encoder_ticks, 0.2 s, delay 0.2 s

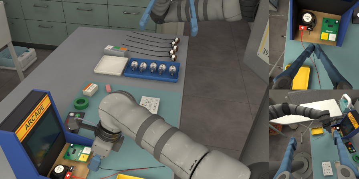R joints 65 42 -24 135 -122 107 -18, 415 -84 1221, 35 70 -62, 90 -42 3, 124. L joints 70 20 -78 80 -146 89 7, 656 38 863, 30 -15 -94, -44 -90 0, 3. Camera 636 510 1478, -17 -79 -59, -98 21 0
2787,2529,1778,3579,660,3271,1848,124,2844,2277,1163,2954,388,3058,2123,3

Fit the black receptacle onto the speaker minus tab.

2788,2529,1777,3579,659,3271,1848,124,2809,2304,1179,2956,355,2928,2178,0
